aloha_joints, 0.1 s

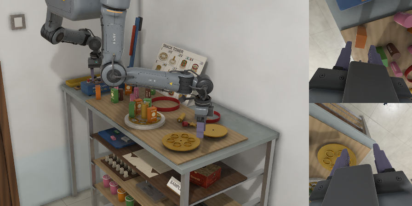R joints -9 -5 26 95 6 -85 15, 332 -398 158, 0 0 -100, -74 -67 0, 57. L joints -7 23 26 74 -64 -63 100, 314 501 135, 0 0 -100, 90 -44 0, 40. Torso joints 786. Base. Camera -731 -1584 935, 53 76 -38, 82 -57 1
[-0.125, 0.409, 0.453, 1.287, -1.123, -1.096, 1.745, 0.43, -0.151, -0.086, 0.458, 1.655, 0.108, -1.480, 0.257, 0.61, 0.786, 0.000, 0.000, 0.000]

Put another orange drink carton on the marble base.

[-0.126, 0.424, 0.380, 1.226, -0.989, -1.044, 1.676, 0.43, -0.150, -0.086, 0.458, 1.655, 0.109, -1.480, 0.257, 0.61, 0.786, 0.000, 0.000, 0.000]
